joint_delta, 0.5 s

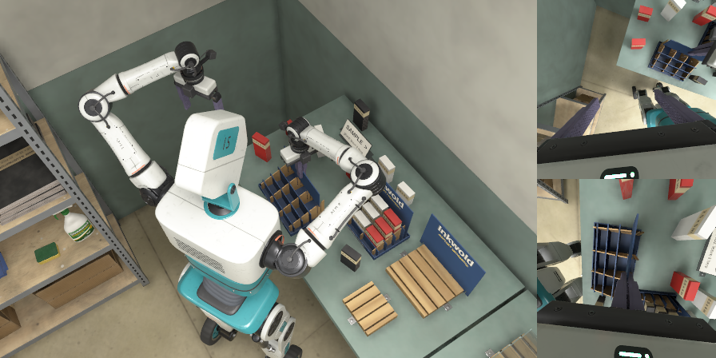R joints 110 18 -107 98 -73 78 14, 430 -43 160, 0 0 -100, 87 -49 0, 2. L joints -10 138 40 102 -38 98 -143, 347 270 412, 0 0 -100, 0 -100 0, 128. Torso joints 405. Base. Camera -415 -572 1716, 42 34 -84, 52 -85 -8

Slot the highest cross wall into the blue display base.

R462496474507458462513498 B500500500
